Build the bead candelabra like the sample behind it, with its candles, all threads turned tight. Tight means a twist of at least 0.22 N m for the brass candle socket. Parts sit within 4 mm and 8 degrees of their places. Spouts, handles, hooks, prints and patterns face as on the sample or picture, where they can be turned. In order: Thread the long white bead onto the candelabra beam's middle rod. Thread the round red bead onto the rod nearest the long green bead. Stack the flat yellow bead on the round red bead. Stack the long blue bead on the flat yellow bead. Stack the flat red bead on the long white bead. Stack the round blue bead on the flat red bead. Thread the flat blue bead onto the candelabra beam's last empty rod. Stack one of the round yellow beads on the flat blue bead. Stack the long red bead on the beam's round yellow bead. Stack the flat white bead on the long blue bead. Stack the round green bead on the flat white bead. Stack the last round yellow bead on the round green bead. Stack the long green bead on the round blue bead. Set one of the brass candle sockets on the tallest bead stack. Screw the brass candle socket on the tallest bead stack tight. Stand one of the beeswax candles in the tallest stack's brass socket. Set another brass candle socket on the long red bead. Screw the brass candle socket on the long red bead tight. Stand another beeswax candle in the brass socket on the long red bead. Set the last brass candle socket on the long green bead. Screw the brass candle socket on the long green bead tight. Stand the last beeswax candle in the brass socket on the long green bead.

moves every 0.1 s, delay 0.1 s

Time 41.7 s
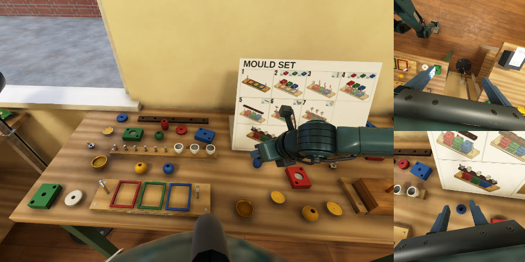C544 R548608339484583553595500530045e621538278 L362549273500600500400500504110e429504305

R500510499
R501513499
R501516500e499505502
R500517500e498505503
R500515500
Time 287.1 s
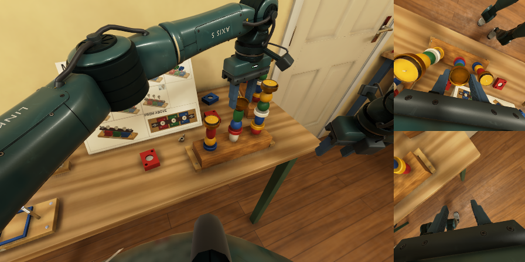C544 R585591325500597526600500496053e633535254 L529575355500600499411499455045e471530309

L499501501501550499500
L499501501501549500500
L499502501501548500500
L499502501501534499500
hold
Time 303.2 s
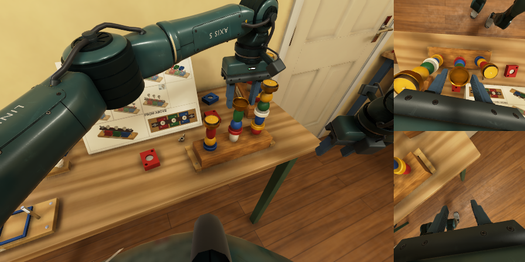C544 R585591325501597526600500496053e633535254 L529576354500600500405500468055e469529310

L500500500499443500500
L500500500499442500500
L500500500499442501500
L500500500499443501500
L500500500499443500500e501502501
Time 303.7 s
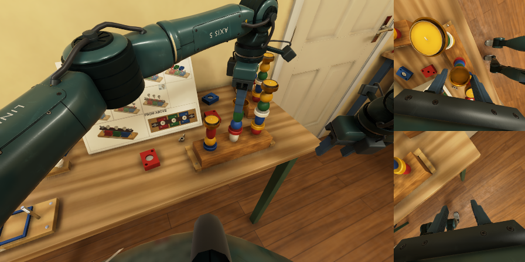C544 R586591325501597526600500496053e633535254 L530576354500600500478500402055e470529310

L500500500500443500500
L500500500500443500500
L500500500499443500500
L500500500499443500500
L500500500499443500500
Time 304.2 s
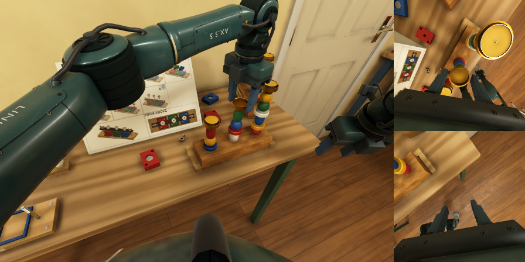C544 R585591325501597526600500496053e633535254 L530576354500600500571500430055e469529310

L501500500499443500500
L500500500499443500500
L500500500499443501500
L499500500499443501500
L500500500499443500500
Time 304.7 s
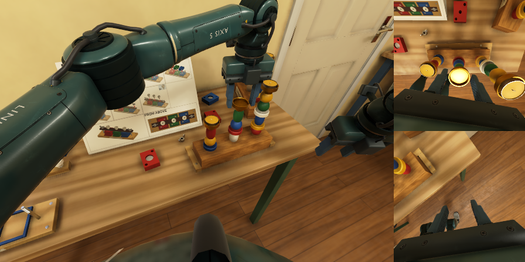C544 R585591325501597526600500496053e633535254 L530576354500600500597500524055e470529310

L500500500500443500500
L500500500499442500500
L500500500499443500500
L500500500499444500500
L500500500499461500500
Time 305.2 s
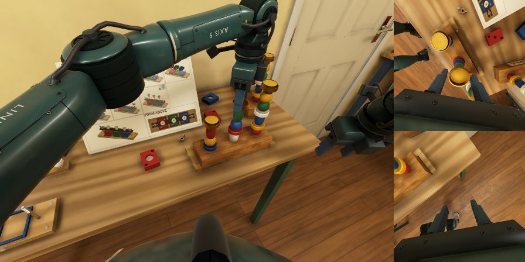C544 R585591325501597526600500496053e633535254 L530576354500600500530500595055e469529310

L500500500500483500500
hold
hold
L500500500500500500486
hold
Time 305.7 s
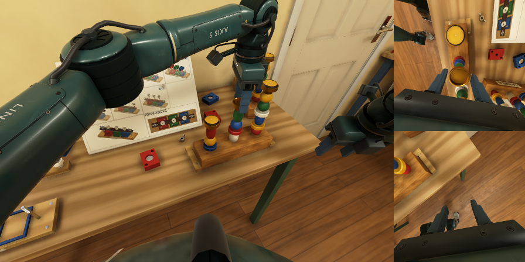C544 R585591325501597526600500496053e633535254 L530576354500600500495500600055e469528310

hold
hold
L500500500500502500500
L500500500500519500500
L500500500500540500500
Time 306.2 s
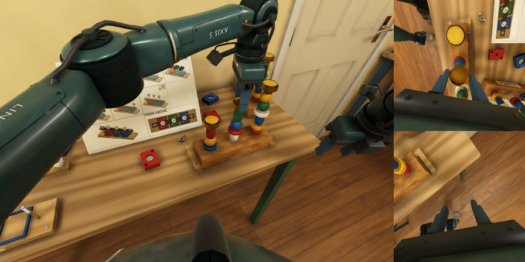C544 R585591325501597526600500496053e633535254 L530576354500600500496500600046e469528310

L500500500501553500500
L501500500501557500500
L501500500501557500500
L501500500501557499500
L501500500502557499500
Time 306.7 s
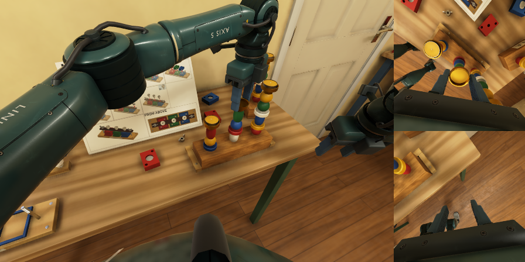C544 R586591325501597526600500496053e633535254 L530576354500600499574501568046e470529309

L501500500502557499500
L501500500501558499500
L501500499500558499500
L500500499500557499500
L500500499500557499500
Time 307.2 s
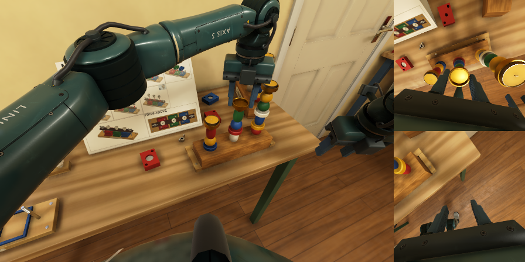C544 R585591325501597526600500496053e633535254 L530576354499600500596501472046e470529309

L500500499500557499500
L500500499500557499500
L500500499500557499500
L500500499500557499500
L500500499501557499500
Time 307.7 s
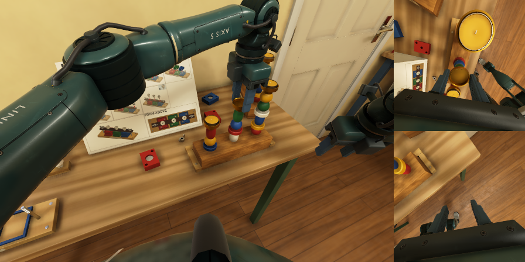C544 R585591325501597526600500496053e633535253 L530576354500600500527500404046e470529309

L500500499501558500500
L499500500501558500500
L499500500501557500500
L499500500501557499500
L499500500502557499500
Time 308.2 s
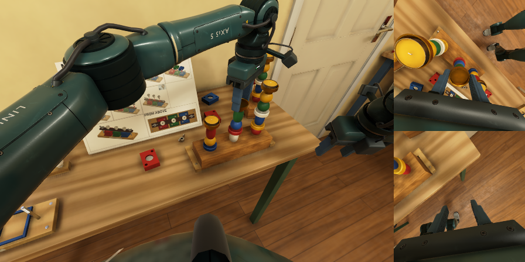C544 R585591325500597526600500496053e633535253 L530576354500600499432499427046e470529309

L499500500502557499500
L499500500501557499500
L500500500500557499500
L500500500500556499500
L500500500500539499500
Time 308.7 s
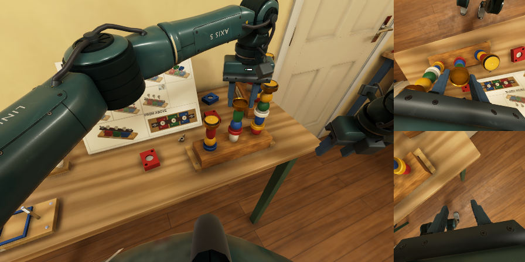C544 R585591325500597526600500496053e633535253 L530576354500600500402500519046e470529310

L500500500500517499500
hold
hold
L500500500500500500510
L500500500500500500509
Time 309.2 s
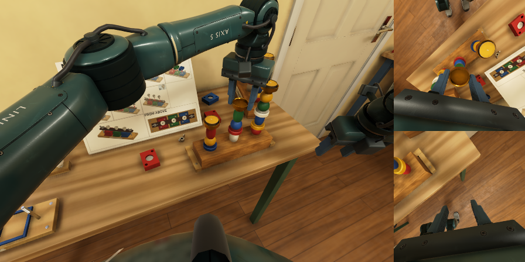C544 R585591325501597526600500496053e633535254 L530576354500600500415500552046e470529310

hold
hold
L500500500500492499500
L500500500500470500500
L500500500499451500500
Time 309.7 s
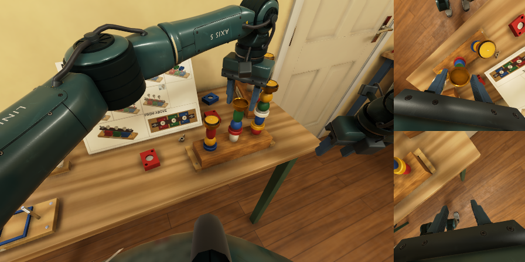C544 R585591325501597526600500496053e633535254 L530576354500600500413500549055e469529310

L500500500499443500500
L500500500499442500500
L499500500499442500500
L500500500499442500500
L500500500499442500500
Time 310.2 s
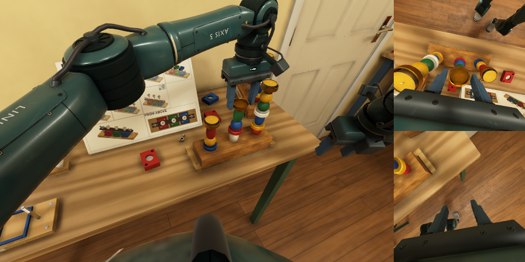C544 R585591325501597526600500496053e633535254 L530577354500600500410500457055e469529310

L500500500499442500500
L500500500499442501500e501503499
L500500500499442501500
L501500500500442500500
L500500500500442500500
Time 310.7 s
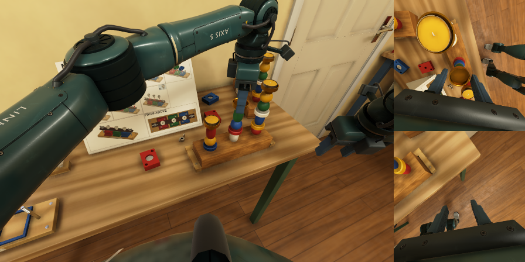C544 R586591325501597526600500496053e633535254 L530576354500600499491499400055e470530310

L499500500499442500500
L500500500499442500500
L500500500499442500500
L500500500499442500500
L500500500499442500500
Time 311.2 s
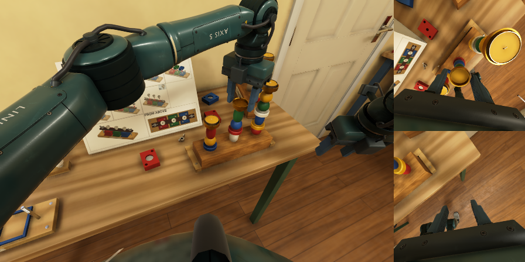C544 R585591325501597526600500496053e633535254 L529576354500600500581500442055e469529310

L500500500499442500500
L500500500499442501500
L500500500499442501500
L501500500499442500500
L500500500500442500500
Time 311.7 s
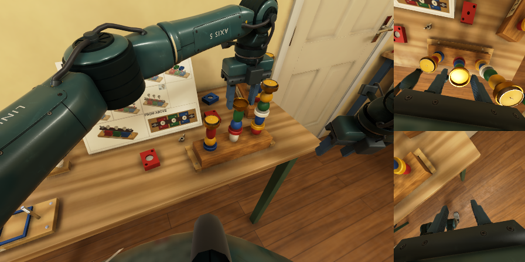C544 R585591325501597526600500496053e633535254 L530576354500600500592500540055e470529310

L499500500499442500500
L500500500499442500500
L500499500499442500500
L500499500499450501500
L500500500499471500500
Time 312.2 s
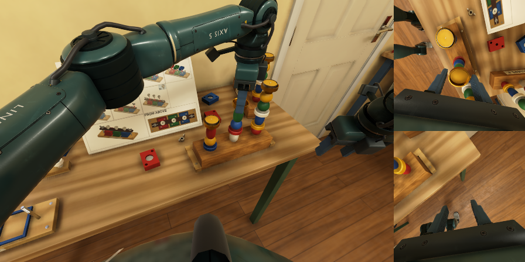C544 R585591325501597526600500496053e633535254 L529576354500600500512500599055e469529310

hold
hold
hold
L500500500500500500486
hold
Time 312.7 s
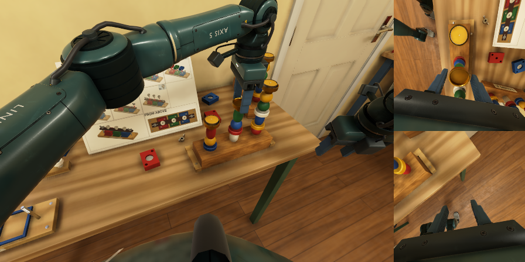C544 R585591325501597526600500496053e633535254 L530576354501600500487500599054e469529310

hold
L500500500
L500500500501509500500
L500500500501529500495
L500500500501547500500
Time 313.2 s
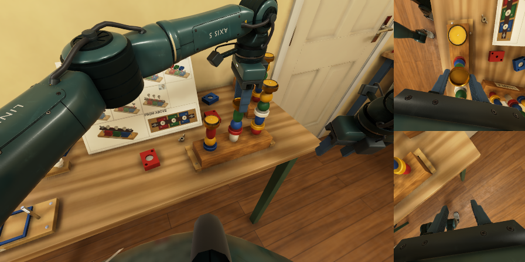C544 R585591325501597526600500496053e633535253 L529576354501600500496500600046e469529310

L500500500501555500500
L500500500502556500500
L501500500502556500500
L501500500502557499500
L501500500501557499500
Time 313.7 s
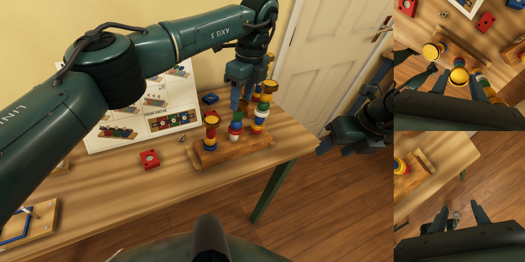C544 R585591325501597526600500496053e633535253 L530576354499600499580501560046e470529309

L501500500501556499500
L501500500501556499500
L501500500501557499500
L501500500501557499500
L501500500501556499500
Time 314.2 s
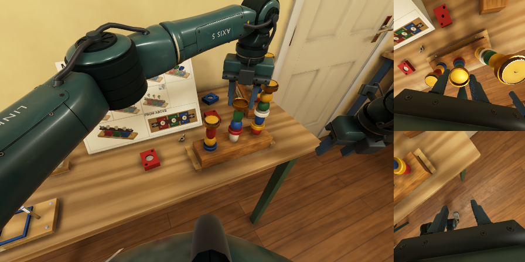C544 R585591325501597526600500496053e633535254 L530576354499600500593501464046e471529309

L501500499500556499500
L501500499500556499500
L501500499500556499500
L501500499500556499500
L501500499500557499500
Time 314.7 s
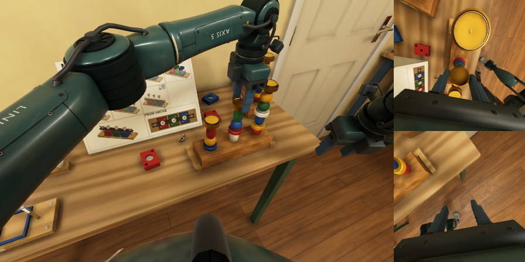C544 R586591325501597526600500496053e633535253 L530576354500600500521500402046e470529309

L501500499501557499500
L500500499501556499500
L500500500501556500500
L500500500501556500500
L500500500501556499500
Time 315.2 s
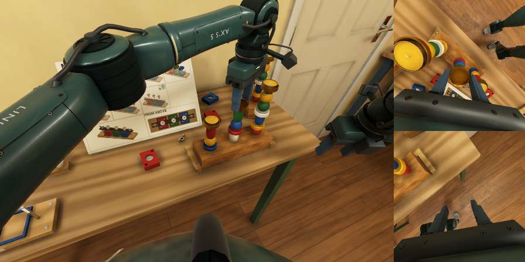C544 R585591325501597526600500496053e633535253 L530577354500600499428499430046e470529310

L500500500501556499500
L500500500501553499500
L500500500501545499500
L500500499501536499500
L500500499500529499500
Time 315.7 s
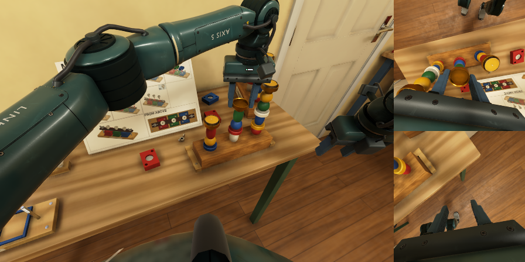C544 R585591325501597526600500496053e633535253 L530577354499600500401499512046e470529309

L500500499500523499500
L500500499500517499500
L500500499500512499500
hold
hold
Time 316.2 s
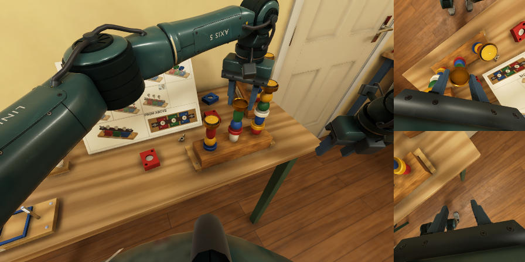C544 R585591325500597526600500496053e633535253 L530577354500600501410499544046e469529310

L500500499499500499510
L500500499499500499509
hold
hold
L500500501500498500500
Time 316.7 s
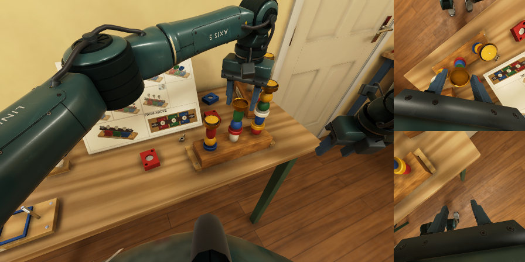C544 R585591325501597526600500496053e633535254 L530577354500600500411500545055e469530310

L500500500500482500500
L500500500500462501500
L500500500499450500500
L500500500499447500500
L500500501499446500500
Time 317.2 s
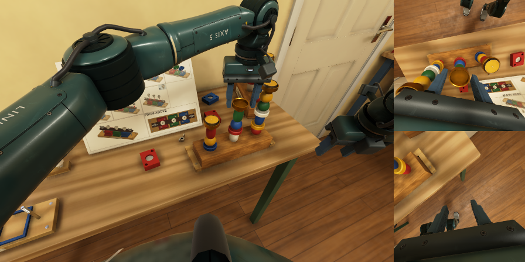C544 R585591325500597526600500496053e633535254 L530577354500600500400500492055e469529310

L500500501499446500500
L500500500499446500500
L500500500499446500500
L500500500499446501500
L500500500500446501500
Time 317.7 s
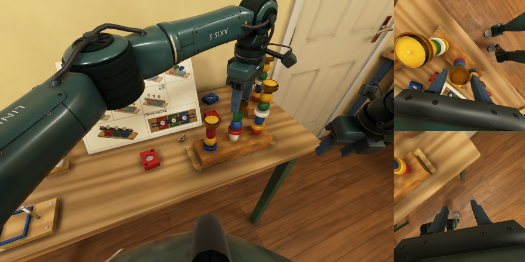C544 R585591325501597526600500496053e633535254 L530577354500600500450500414055e469529310

L500500500500446500500
L500500500500446500500e499504501
L500500500499446500500
L501500500499446500500
L500500500499446500500
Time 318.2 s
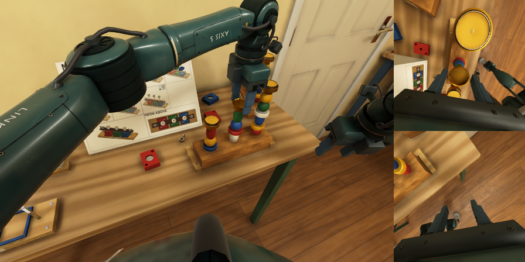C544 R585591325501597526600500496053e633535254 L530577354500600500542500409055e470530310

L500500500499446500500
L500500500499446500500
L500500500500447500500
L500500500500463500500
L499500500500484500500
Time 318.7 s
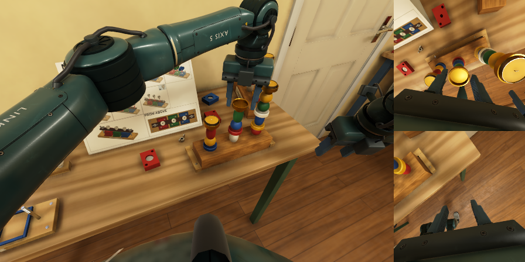C544 R585591325500597526600500496053e633536254 L530577354500600500598500481055e469530310

L500500500
hold
L500500500500500500486
L500500500
hold
